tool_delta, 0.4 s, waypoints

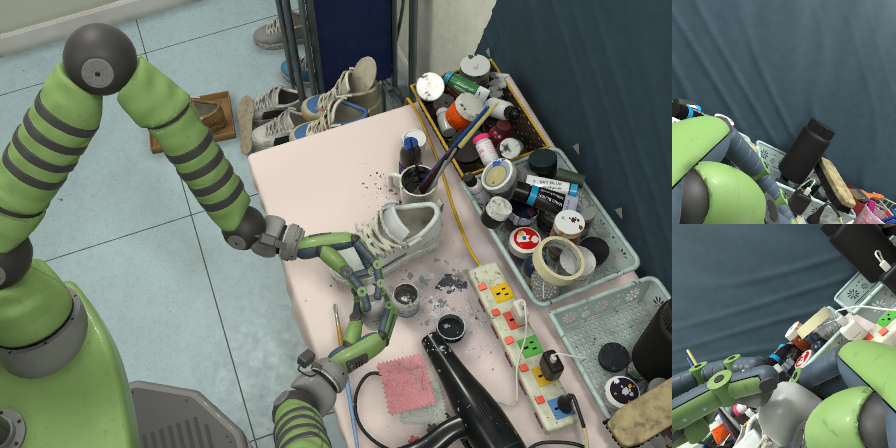R -39 1223 613, 1 16 99, 100 0 -1, 14, tips 11 32 148, 24 64 143, 6 57 142. L -23 1162 575, 56 38 -74, -83 19 -53, 3, tips 17 -27 147, 16 -52 143, 7 -37 67. Camera 2106, -6 85 53, 100 7 0

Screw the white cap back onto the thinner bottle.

R501498498508500498486t506528495i496476493m500491497 L497502501493502503497t500471497i504526485m500501498
